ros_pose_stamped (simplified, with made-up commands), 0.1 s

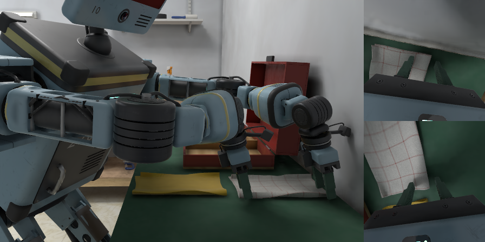R 509 95 825, 23 13 -96, 41 -91 -2, 53. L 700 178 824, 23 12 -97, 40 -92 -2, 53. Base. Camera 654 -649 1150, -39 90 -19, 92 40 0
right_pose: {position: {x: 0.5092, y: 0.0946, z: 0.8245}, orientation: {x: -0.970, y: -0.204, z: -0.127, w: 0.039}}
right_gripper: {position: 0.0526}
left_pose: {position: {x: 0.6999, y: 0.1782, z: 0.8245}, orientation: {x: -0.970, y: -0.203, z: -0.126, w: 0.037}}
left_gripper: {position: 0.0528}
base: {forward: 0.0000, left: 0.0000, turn_left: 0.000}

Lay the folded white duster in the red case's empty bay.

right_pose: {position: {x: 0.5093, y: 0.0945, z: 0.8155}, orientation: {x: -0.970, y: -0.205, z: -0.128, w: 0.039}}
left_pose: {position: {x: 0.6996, y: 0.1781, z: 0.8153}, orientation: {x: -0.970, y: -0.202, z: -0.126, w: 0.036}}
left_gripper: {position: 0.0533}
